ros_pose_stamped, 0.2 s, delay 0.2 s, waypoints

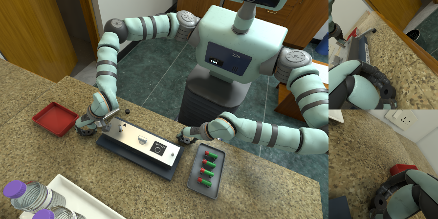R 680 -333 14, 0 0 -100, 60 -80 0, 25, tips 12 20 104, 20 57 105, 5 58 105. L 489 19 14, 1 0 -100, -29 96 0, 25, tips 12 -21 104, 20 -59 106, 6 -58 105. Base. Camera 852 72 646, -56 -27 -79, -52 85 8
right_pose: {position: {x: 0.6803, y: -0.3334, z: 0.0138}, orientation: {x: 0.948, y: 0.318, z: -0.002, w: 0.001}}
right_gripper: {position: 0.0248}
right_thumb: {thumb_x: 0.0121, thumb_y: 0.0203, thumb_z: 0.1044}
right_index: {index_x: 0.0202, index_y: 0.0570, index_z: 0.1053}
right_middle: {middle_x: 0.0049, middle_y: 0.0583, middle_z: 0.1050}
left_pose: {position: {x: 0.4889, y: 0.0191, z: 0.0144}, orientation: {x: -0.148, y: 0.989, z: -0.002, w: 0.004}}
left_gripper: {position: 0.0247}
left_thumb: {thumb_x: 0.0121, thumb_y: -0.0211, thumb_z: 0.1044}
left_index: {index_x: 0.0201, index_y: -0.0586, index_z: 0.1055}
left_middle: {middle_x: 0.0056, middle_y: -0.0583, middle_z: 0.1050}
base: {forward: 0.0000, left: 0.0000, turn_left: 0.000}

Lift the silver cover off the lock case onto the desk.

right_pose: {position: {x: 0.6803, y: -0.3334, z: 0.0138}, orientation: {x: 0.948, y: 0.319, z: -0.002, w: -0.001}}
right_gripper: {position: 0.0329}
right_thumb: {thumb_x: 0.0121, thumb_y: 0.0161, thumb_z: 0.1044}
right_index: {index_x: 0.0202, index_y: 0.0616, index_z: 0.1053}
right_middle: {middle_x: 0.0049, middle_y: 0.0618, middle_z: 0.1050}
left_pose: {position: {x: 0.4894, y: 0.0193, z: 0.0142}, orientation: {x: -0.152, y: 0.988, z: -0.001, w: 0.003}}
left_gripper: {position: 0.0331}
left_thumb: {thumb_x: 0.0130, thumb_y: -0.0167, thumb_z: 0.1044}
left_index: {index_x: 0.0201, index_y: -0.0621, index_z: 0.1055}
left_middle: {middle_x: 0.0056, middle_y: -0.0624, middle_z: 0.1050}
base: {forward: 0.0000, left: 0.0000, turn_left: -0.001}
